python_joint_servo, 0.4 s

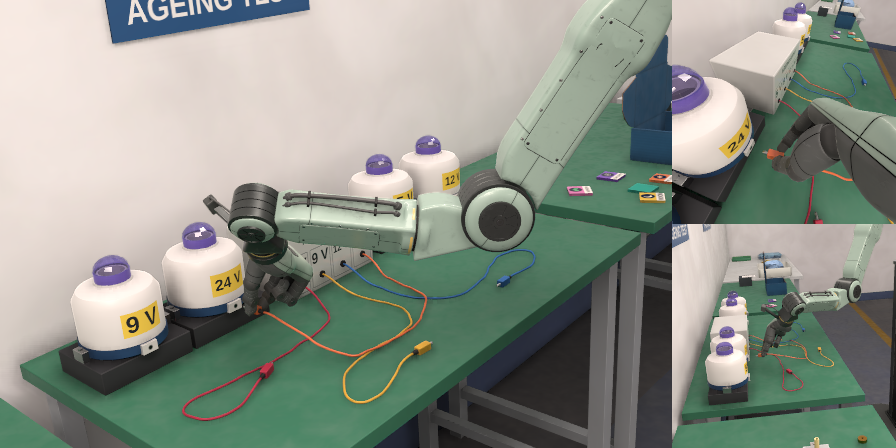R joints -40 26 74 -37 -99 135, 625 274 869, 46 15 -88, 1 -99 -17, 1, tips 20 40 149, 22 67 150, 8 54 76, -13 52 67. Torso joints 697. Base. Camera -344 1059 1446, 66 -67 -34, -73 -68 -8
arm.servo_j([-0.707, 0.455, 1.284, -0.649, -1.731, 2.359])
arm.gripper.move(0.001)
arm.move_thumb(0.020, 0.040, 0.149)
arm.move_index(0.022, 0.067, 0.150)
arm.move_middle(0.008, 0.054, 0.076)
arm.move_ring(-0.013, 0.052, 0.067)
torso.move(0.697)
base.move(0.000, 0.000, 0.000)

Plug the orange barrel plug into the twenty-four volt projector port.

arm.servo_j([-0.687, 0.509, 1.188, -0.638, -1.692, 2.387])
arm.gripper.move(0.000)
arm.move_thumb(0.023, 0.051, 0.146)
arm.move_index(0.024, 0.056, 0.146)
